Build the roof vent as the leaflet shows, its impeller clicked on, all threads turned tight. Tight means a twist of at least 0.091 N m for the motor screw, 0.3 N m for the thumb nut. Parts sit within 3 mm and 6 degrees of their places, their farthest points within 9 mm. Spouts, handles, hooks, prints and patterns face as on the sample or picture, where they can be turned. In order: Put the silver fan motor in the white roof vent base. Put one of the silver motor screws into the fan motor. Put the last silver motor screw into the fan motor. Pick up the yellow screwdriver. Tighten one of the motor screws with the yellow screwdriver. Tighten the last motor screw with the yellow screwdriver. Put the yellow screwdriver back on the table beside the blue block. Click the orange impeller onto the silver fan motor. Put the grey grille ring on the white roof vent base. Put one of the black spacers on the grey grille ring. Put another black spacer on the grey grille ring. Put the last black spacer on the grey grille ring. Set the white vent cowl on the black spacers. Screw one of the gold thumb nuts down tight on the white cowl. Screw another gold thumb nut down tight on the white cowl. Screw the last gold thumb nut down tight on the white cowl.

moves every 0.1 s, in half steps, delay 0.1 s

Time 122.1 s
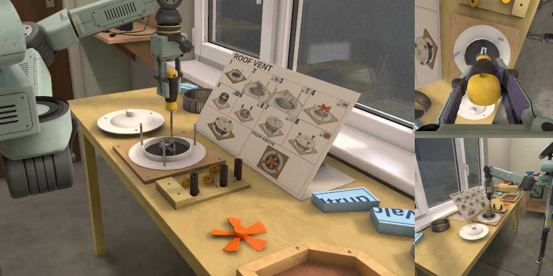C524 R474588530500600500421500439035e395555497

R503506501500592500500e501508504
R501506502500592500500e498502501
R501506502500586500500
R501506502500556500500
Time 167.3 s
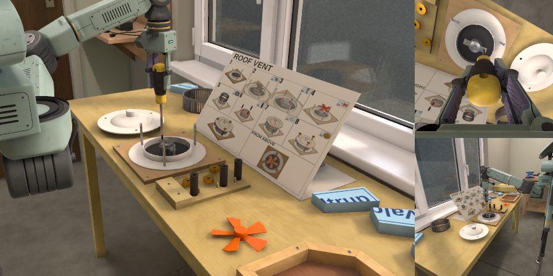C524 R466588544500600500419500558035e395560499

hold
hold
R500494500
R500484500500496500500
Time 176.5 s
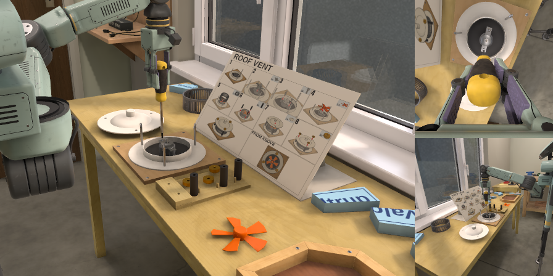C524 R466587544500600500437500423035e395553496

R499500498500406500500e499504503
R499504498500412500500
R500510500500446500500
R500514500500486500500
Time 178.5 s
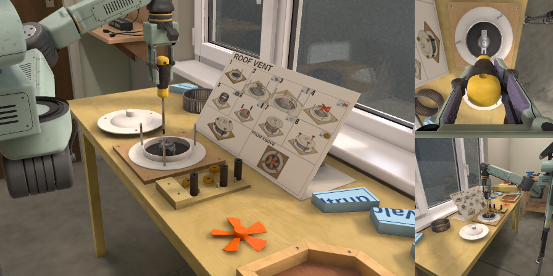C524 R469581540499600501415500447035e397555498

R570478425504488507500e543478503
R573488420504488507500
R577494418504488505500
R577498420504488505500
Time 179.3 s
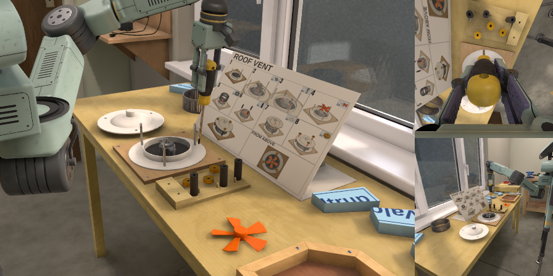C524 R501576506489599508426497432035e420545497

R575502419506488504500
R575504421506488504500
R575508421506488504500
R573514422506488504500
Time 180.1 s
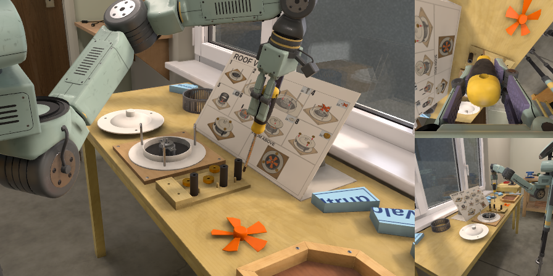C524 R534582471479597515439499421035e458539486

R541566457503494501500
R520564479
R504552494
R498538501500500500500
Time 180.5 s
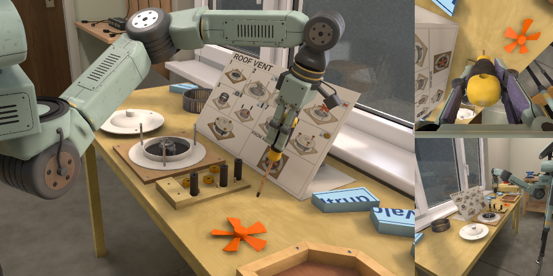C524 R541595463477596516442500418035e470544482

R498526501
R500512500
hold
hold
R516508491497500497506
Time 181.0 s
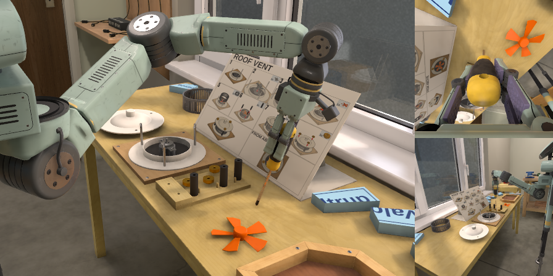C524 R541600463477596516442500418035e470546484

R533516479496500495500
R545526469495500491500
R546530468495500491500
R546536468493500492500
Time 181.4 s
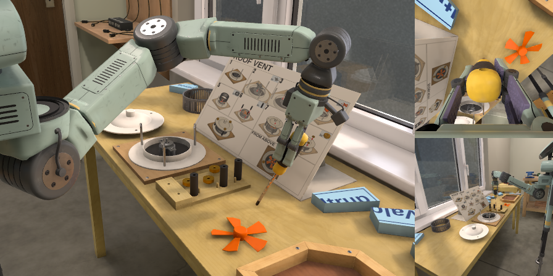C524 R546602460479597514442500418036e474549482

R546540468492500490500
R543544471494500489500
R539548473494500489500
R536550474495500491500
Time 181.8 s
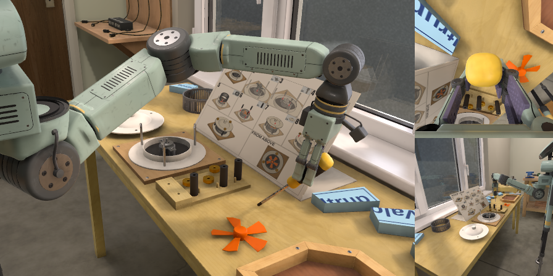C524 R556610453485598510443500418036e481555480

R532552477493500492500
R529556480492500490500
R524560484494500489500
R517556488495500491500
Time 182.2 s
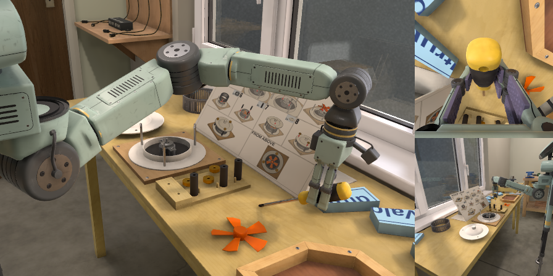C524 R564623447493600505442500418036e485562479

R513550489496500493500
R508540493496500495500
R505532496496500495500
R504526499496500495500
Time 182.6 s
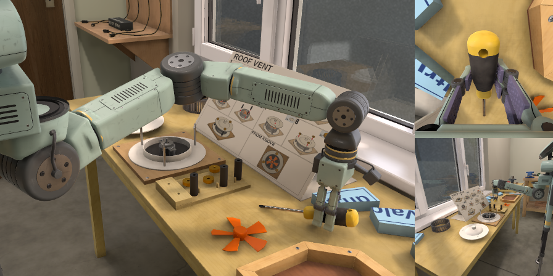C524 R567634445497600502442500418036e487567481

R502522499
R501514497
R500504500499500498500
R500498500
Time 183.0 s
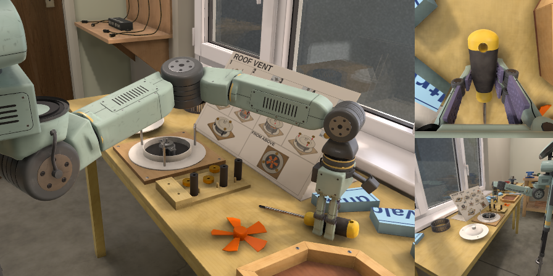C524 R568639444499600500442500418036e486570482

hold
R500500500500500500514
hold
hold
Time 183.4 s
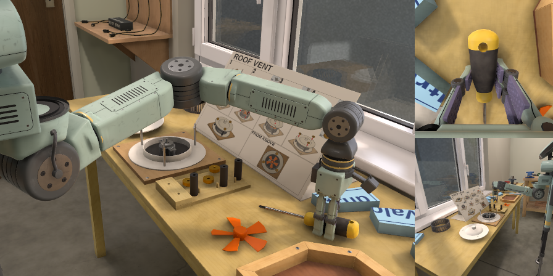C524 R568639444500600500442500418036e486570482

hold
hold
hold
hold
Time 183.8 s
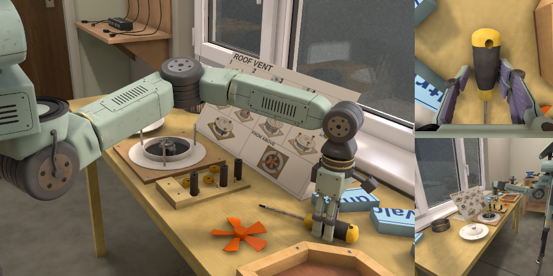C524 R568639444500600500442500418050e486570482

R500480500
R500460500
R491446499500498500500
R475444495
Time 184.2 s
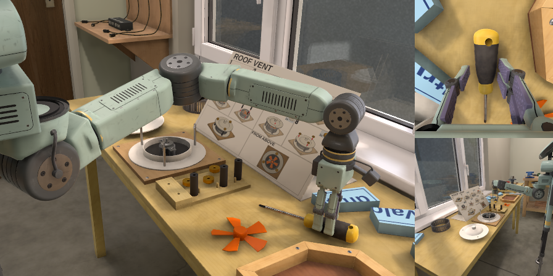C524 R568635445500600500442500418050e485568482

R443460493500494500500
R413478490501490502500
R398492489499490503500e433488545
R395498488498490501500e431504547
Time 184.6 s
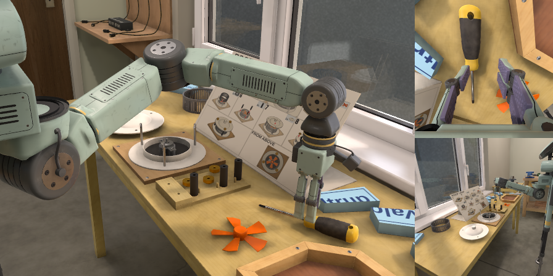C524 R554626443500600501447501415050e477561487

R395502488498488501500e432506543
R397504487501488502500
R404510489501490502500
R413516490499492503500
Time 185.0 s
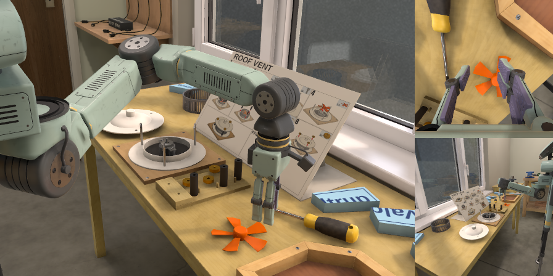C524 R531626440501600501454501411050e462560496

R439522493499494503500
R465524495499496503500
R484518497
hold
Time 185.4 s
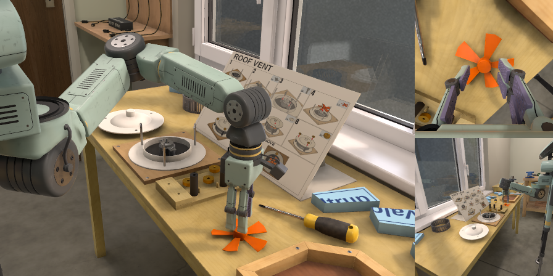C524 R519631439500600500457500410050e453560499

hold
hold
R500514500500500500489
R501526502
R501528502
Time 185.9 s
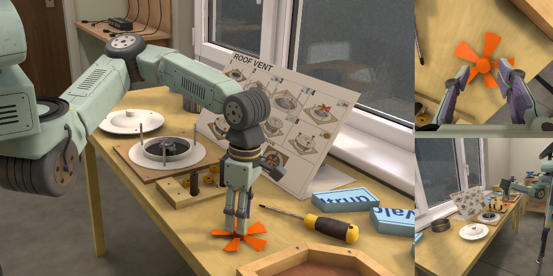C524 R519632439500600500457500410048e453561500

R500520500
R499510498
R500504500
hold
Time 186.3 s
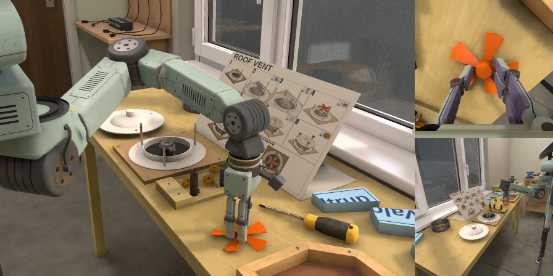C524 R519636439500600500457500410039e454563500

hold
R500500500500500500476
hold
hold
hold
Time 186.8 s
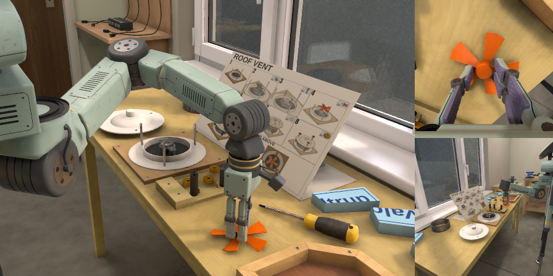C524 R519637439500600500457500410037e454563500

hold
hold
hold
hold
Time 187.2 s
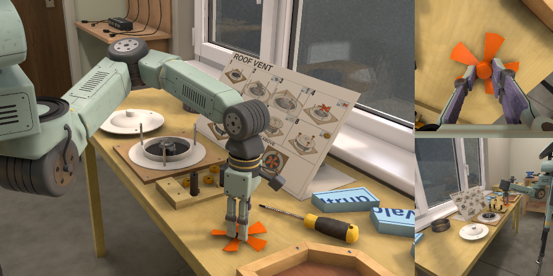C524 R519637439500600500457500410028e454563500

R500484500
R500468500
R498450501
R500436500e494494500
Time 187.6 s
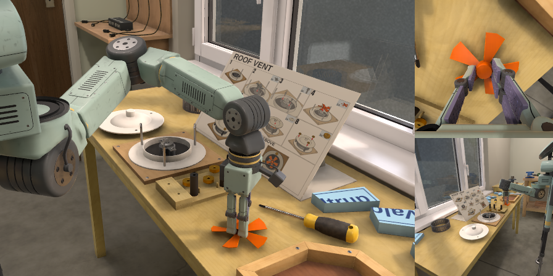C524 R519633439500600500457500410028e453561500

R500430500e499510504
R500434500e502500499
R500450500
R499466498
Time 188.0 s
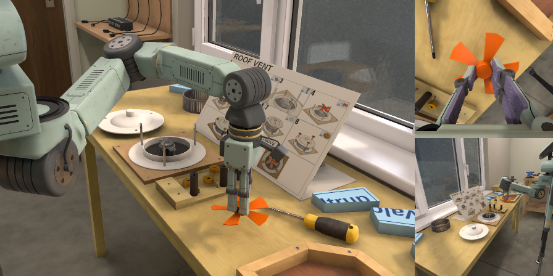C524 R519619439500600500458500409028e452561500

R502484499
hold
R500500500
hold
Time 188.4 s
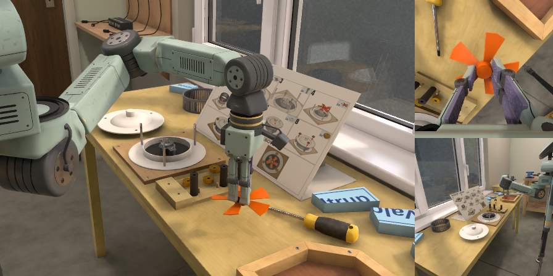C524 R519614439500600500457500410028e452559499

hold
B499503500
B498507500
B496512500
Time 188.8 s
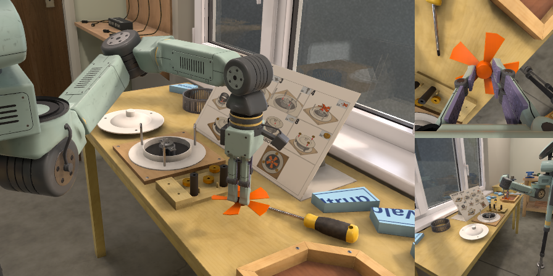C524 R519614439500600500457500410028e451559499

B494516500
B492520499
B491524499
B490529499
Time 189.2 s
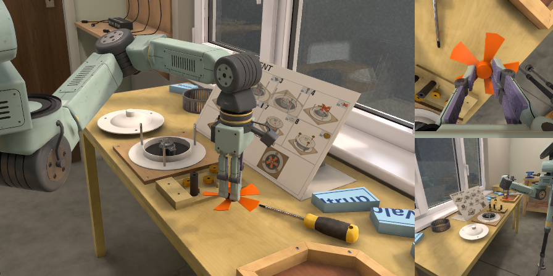C524 R513614443500600500457500410028e446559504

B489533500
B488535500
B487537499
B486539499
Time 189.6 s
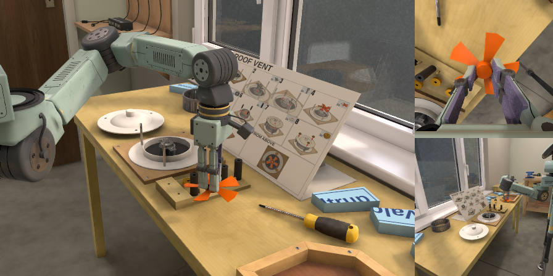C524 R502614453500600500457500410028e435559513

B485541499
B485542499
B484544499
B484543500
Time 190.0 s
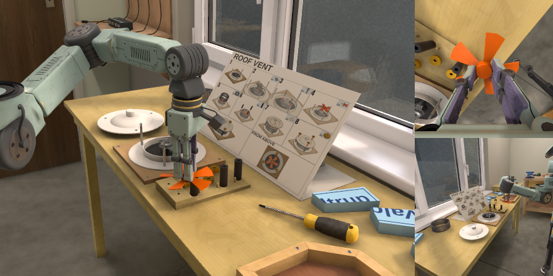C524 R488614464500600500457500410028e421559525

B485542500
B486541499
B486540499
B486538499
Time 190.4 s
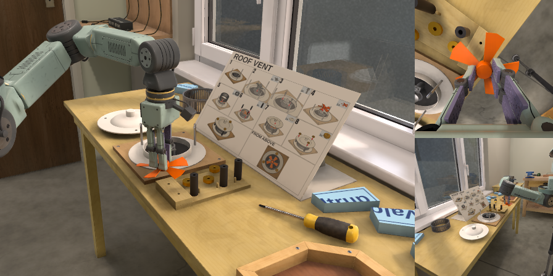C524 R474614475500600500457500410028e405559537

B487536499
B489532499
B490529500
B491525500
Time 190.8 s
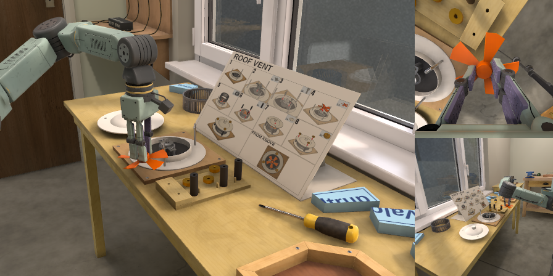C524 R460614487500600500456500410028e393559548

B492521500
B494517500
B496512500
B497507500
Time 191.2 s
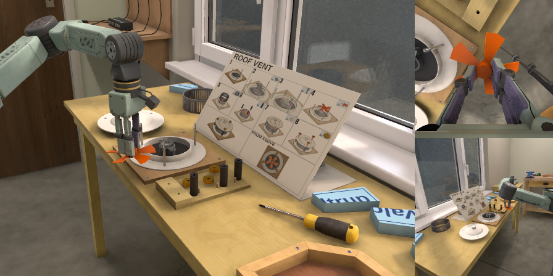C524 R452614493500600500457500410028e385559554

hold
hold
hold
hold
